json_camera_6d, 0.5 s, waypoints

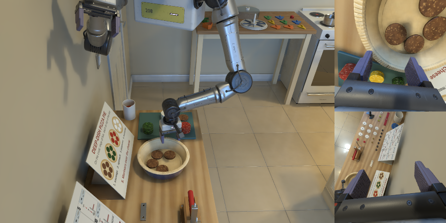R -202 -243 852, 4 99 -15, -85 -5 -53, 94. L 14 127 1409, -1 81 59, -96 15 -23, 69. Base. Camera 1044, 1 -80 -60
{"right": {"position": [-0.202, -0.243, 0.852], "rotation": [0.531, -0.144, -0.835, -0.847, -0.046, -0.530], "gripper": 0.094}, "left": {"position": [0.014, 0.127, 1.409], "rotation": [0.275, 0.573, -0.772, -0.961, 0.153, -0.228], "gripper": 0.069}, "base": [0.000, 0.000, 0.000]}

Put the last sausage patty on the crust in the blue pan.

{"right": {"position": [-0.202, -0.243, 0.852], "rotation": [0.531, -0.144, -0.835, -0.847, -0.047, -0.530], "gripper": 0.094}, "left": {"position": [0.070, 0.019, 1.557], "rotation": [0.235, 0.581, -0.779, -0.972, 0.130, -0.196], "gripper": 0.069}, "base": [0.000, 0.000, 0.000]}
